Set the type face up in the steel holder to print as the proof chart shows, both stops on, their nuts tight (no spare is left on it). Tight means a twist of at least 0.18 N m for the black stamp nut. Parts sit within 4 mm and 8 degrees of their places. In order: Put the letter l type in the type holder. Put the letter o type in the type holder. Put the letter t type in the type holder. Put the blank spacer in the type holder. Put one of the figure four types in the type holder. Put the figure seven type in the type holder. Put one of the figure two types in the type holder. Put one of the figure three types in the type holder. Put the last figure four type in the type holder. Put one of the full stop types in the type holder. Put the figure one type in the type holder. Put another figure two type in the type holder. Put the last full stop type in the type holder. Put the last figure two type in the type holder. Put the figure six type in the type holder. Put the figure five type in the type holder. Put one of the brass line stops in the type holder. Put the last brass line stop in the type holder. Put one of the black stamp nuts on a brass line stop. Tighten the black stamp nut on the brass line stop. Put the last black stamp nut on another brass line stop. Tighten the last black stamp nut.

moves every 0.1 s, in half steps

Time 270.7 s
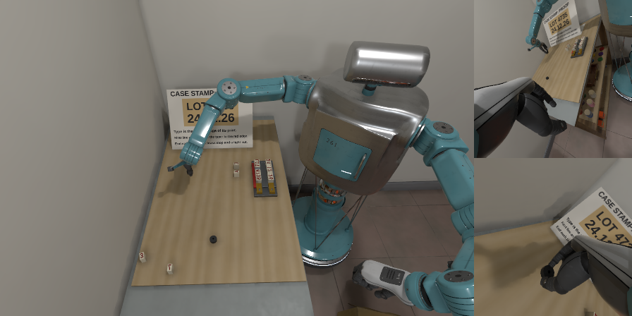C546 R446706433499600500465500594013t515525624i516563625m507544566e489632467 L576665299503600501580498440021t515478625i515428626m507457574e643636325

R579472460502436499500
R594486453501426497500m500501498
R604496445501416497500
R614500442499410498500
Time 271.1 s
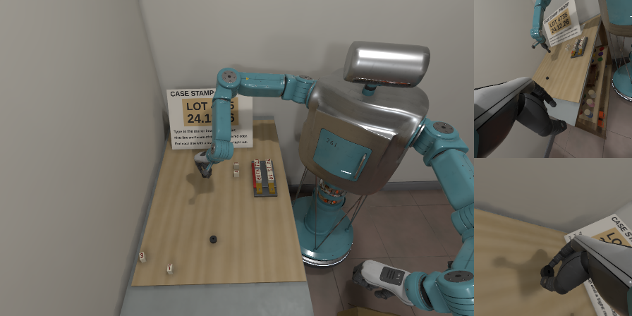C546 R465702423499600500423499563014t515526624i515563626m507545563e489626473 L576665299503600501580498440021t515478625i515428626m507457574e643636325

R616502442499408498500e501500502
R610502444499412498500e499504498
R597502450499424498500
R581500459499436498500
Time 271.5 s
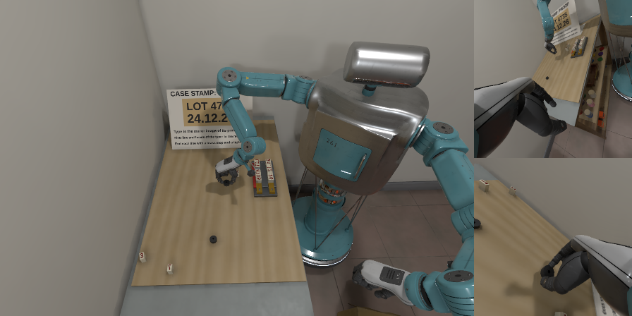C546 R487703411499600500400499506014t515526624i515563626m507545563e489625472 L576665299503600501580498440021t515478625i515428626m507457574e643636325

R562500470499452498500
R539502479500468500500
R522502489502482499500
hold
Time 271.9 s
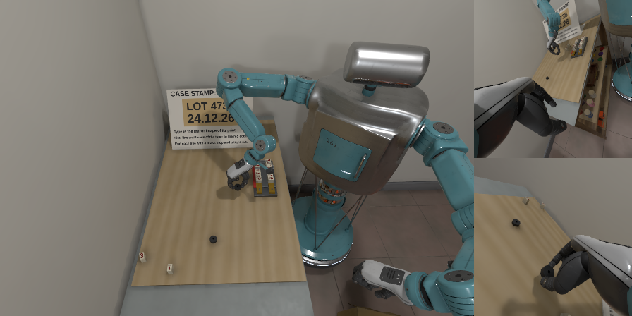C546 R497703406499600500402499480014t515526624i515563626m507545563e490625470 L576665299503600500580498440021t515478625i515428626m507457574e643636325

R502500499499498498500
hold
hold
R500500500 B500500499
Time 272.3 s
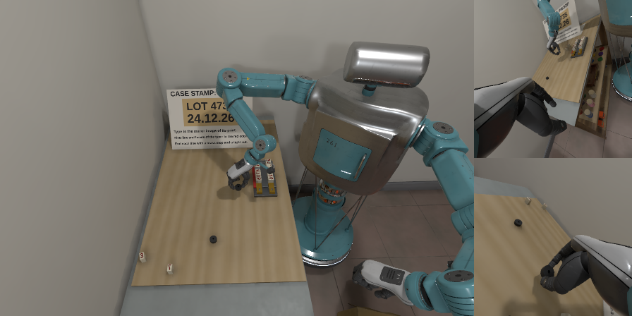C546 R497703406500600500402500479014t515526624i515563626m507545563e490625470 L576665299503600500580498440021t515478625i515428626m507457574e643636325

B501502494
B502505485
B504508474
B505511463
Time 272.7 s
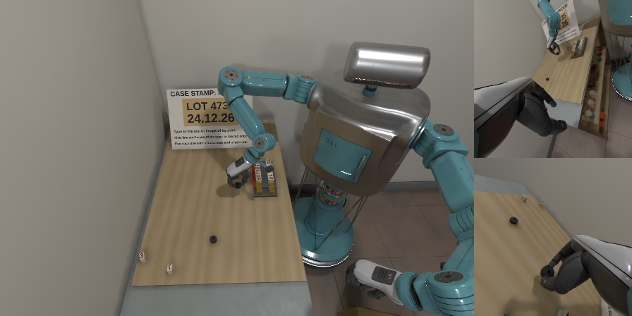C546 R496703410500600500401500483014t515526624i515563626m507545563e491625474 L570665299503600500577498436021t515478625i515428626m507457574e638636322

B507513453
B508516445
B509518438
B510520432
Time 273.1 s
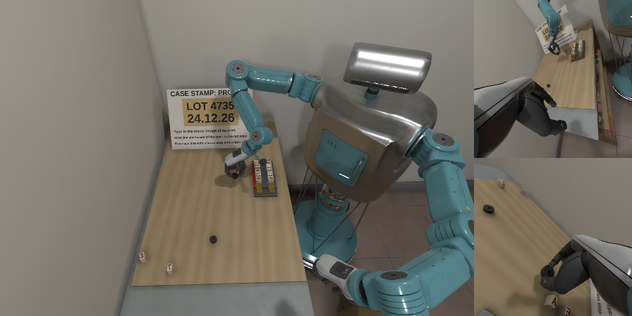C546 R494703424500600500400500500014t515526624i515563626m507545563e499625488 L548665303503600500566498424021t515478625i515428626m507457574e619636314

B511521427
B512522424
B512523422
B512523422
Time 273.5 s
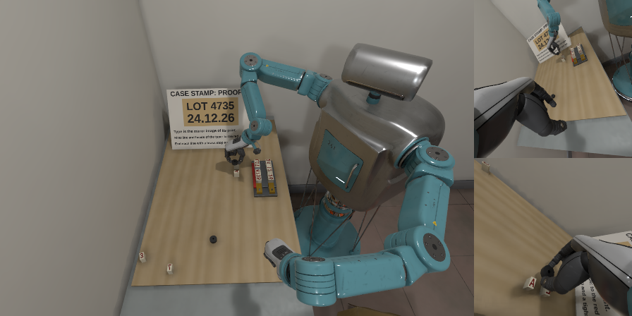C546 R494703444500600500403500523014t515526624i515563626m507545563e515625505 L519665313503600499546498411021t515478625i515428626m507457574e591636308

B512522424
B512521428
B510519432
B509518438
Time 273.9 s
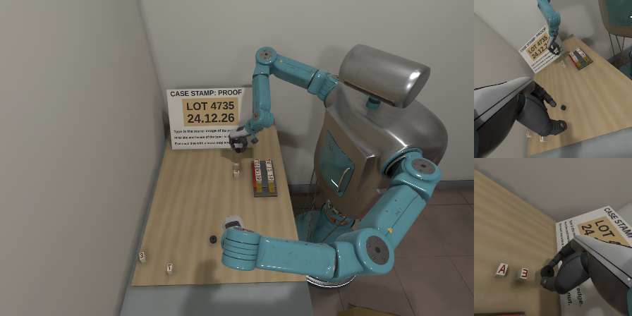C546 R498703463500600500410500544014t515526624i515563626m507545563e532625518 L494666330503600499525498403021t515478625i515428626m507457574e563636308

B508516446
B507513454
B505510463
B504508474
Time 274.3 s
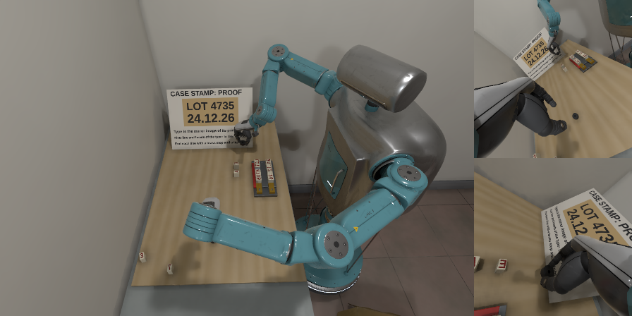C546 R504703474500600500418500557014t515526624i515563626m507545563e545625524 L480666343503600498511498401021t515478625i515428626m507457574e545636312

B502505485
hold
hold
hold
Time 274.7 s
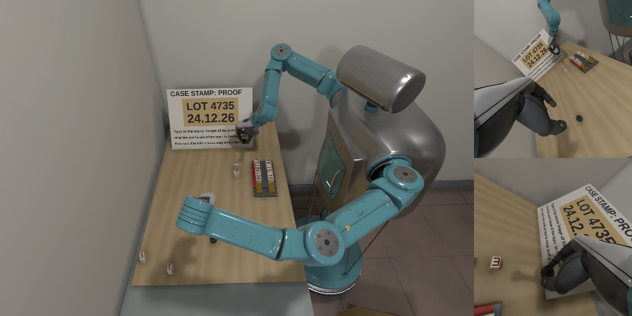C546 R505703476500600500419500559014t515526624i515563626m507545563e548625525 L478665346502600498508498400021t515478625i515428626m507457574e542636313

hold
R503500489500492500500
R507498477500482500500t502510498
R512498458500468500500
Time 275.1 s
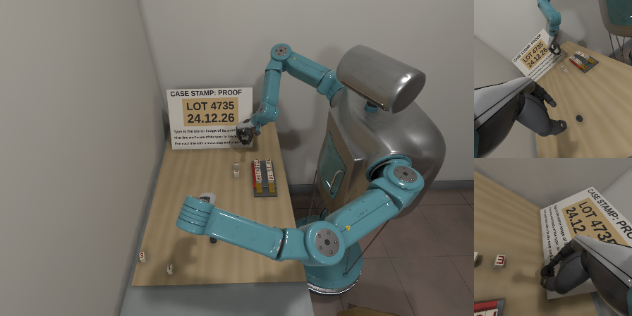C546 R506703474500600500416500554014t515526624i515563626m507545563e547625524 L478665346502600498508498400021t515478625i515428626m507457574e542636313

R514498439500454500500
R521500415500438500500
R526500397500424500500
R530500383499412498500e476488466
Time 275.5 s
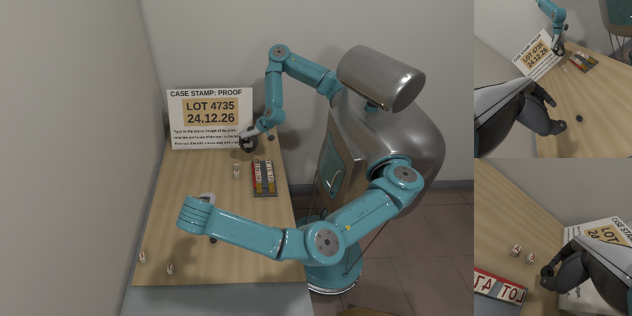C546 R510702457500600501401500514014t516525624i515563626m507545563e544624520 L478665346502600498508498400021t515478625i515428626m507457574e542636313

R532500372497406499500e473484454
R534500369498404501500
R532502372498404501500
R528512386497414499500
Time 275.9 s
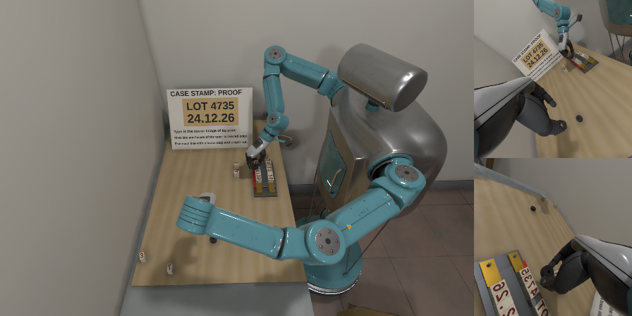C546 R517703431500600501414500448014t516525624i515563626m507545563e538621509 L478665346502600498508498400021t515478625i515428626m507457574e542636313

R523520402497428499500
R516532434498450501500
R509538463498472501500
R502532487
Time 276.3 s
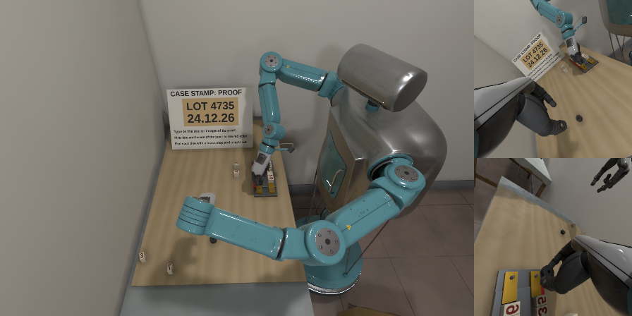C546 R520709416500600500440500420014t516525624i515563626m507545563e533624499 L478665346502600498508498400021t515478625i515428626m507457574e542636313

R499520496500496500500
hold
R500502500
hold
hold
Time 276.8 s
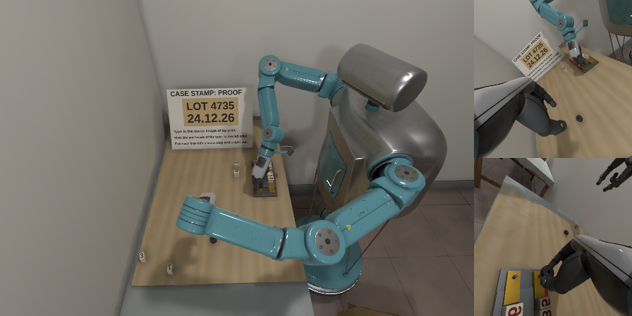C546 R520711415500600500442500419014t516525624i515563626m507545563e532626498 L478665346502600498508498400021t515478625i515428626m507457574e542636313

hold
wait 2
R499508498501500502500
R501514497501500504500
R501514497e497530503
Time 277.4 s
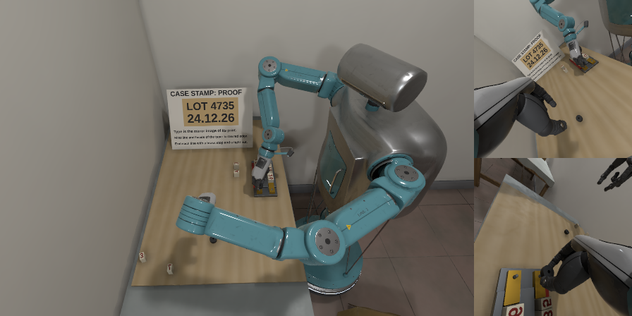C546 R520713415499600501442500419014t516525624i515563626m507545563e532627497 L478665346502600498508498400021t515478625i515428626m507457574e542636313

R500510500e499526509
R501508502
R500504500
R500504500
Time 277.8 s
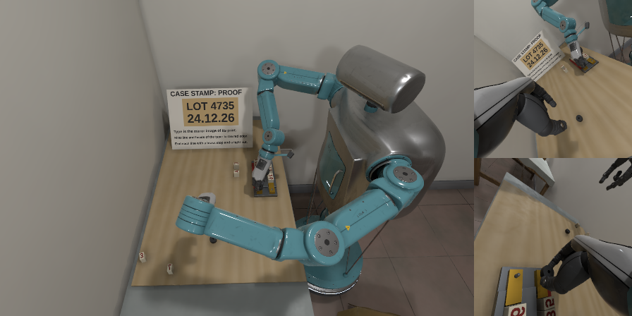C546 R520715415498600501442500419014t516525624i515563626m507545563e531631499 L478665346502600498508498400021t515478625i515428626m507457574e542636313

R498504501
R500506500
R500506500
R500506500
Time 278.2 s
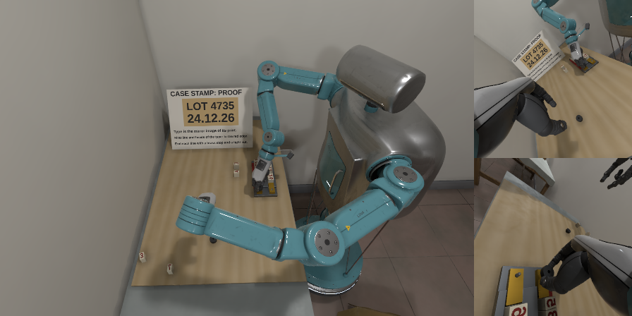C546 R520716415498600501442500419014t516525624i515563626m507545563e531632499 L478665346502600498508498400021t515478625i515428626m507457574e542636313

R500506500
hold
R500502500
hold
hold
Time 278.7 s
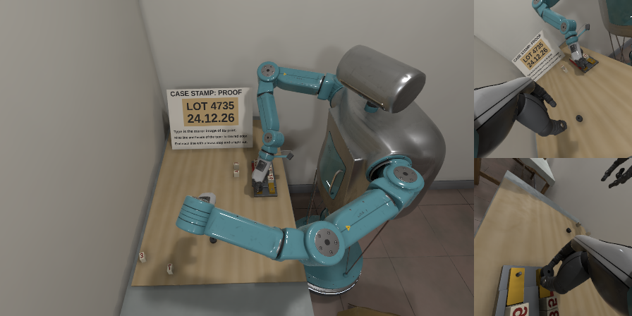C546 R520717415498600501442500419014t516525624i516563626m507545563e531633498 L478665346502600498508498400021t515478625i515428626m507457574e542636313

hold
hold
Rt500510498i502490497
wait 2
Re499490490
R502500499e496470482
Re496456468
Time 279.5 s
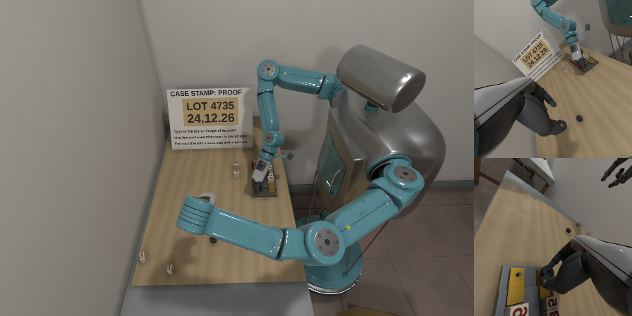C546 R520717415498600501442499419014t515525624i516563626m507545563e531630497 L478665346502600498508498400021t515478625i515428626m507457574e542636313

Re497454463
hold
Re499486492
hold
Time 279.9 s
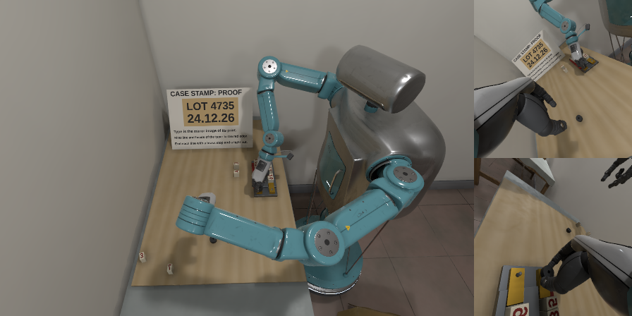C546 R520717415498600501442500419014t515525624i516563626m507545563e530624492 L478665346502600498508498400021t515478625i515428626m507457574e542636313

R500500500
hold
hold
R500500500497534499500e498546520
R499502503497568497500e495582518
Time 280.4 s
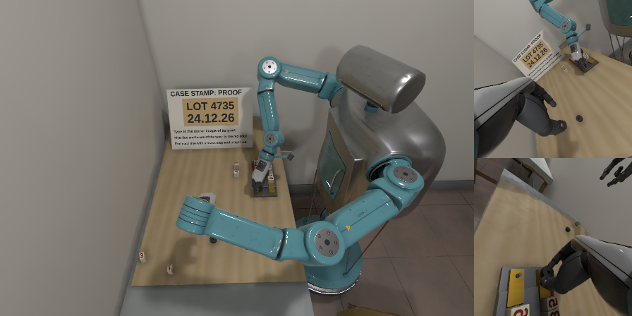C546 R520717415498600500435499424014t514525624i516562626m507545563e530627493 L478665346502600498508498400021t515478625i515428626m507457574e542636313

R499502504499594496500
R499502503499608498500t504510498
R501502502500616500500
R501500502503618501500e491548406
